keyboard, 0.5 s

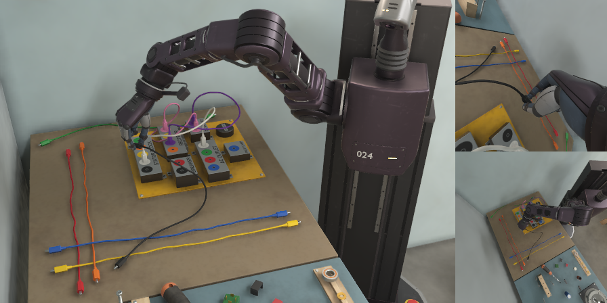R -212 685 1085, -2 100 9, -77 4 -63, 1, tips 11 29 104, 13 49 105, 6 37 55, -8 35 50, -18 34 45. Base. Camera 829, -1 55 84, 100 1 0

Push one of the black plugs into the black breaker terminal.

> a39 f59 s21 i9 q10 j12 x1 thumb 0 2 -1 index 1 -4 -1 middle 0 1 -2 ring 0 1 -3 little -1 1 -1
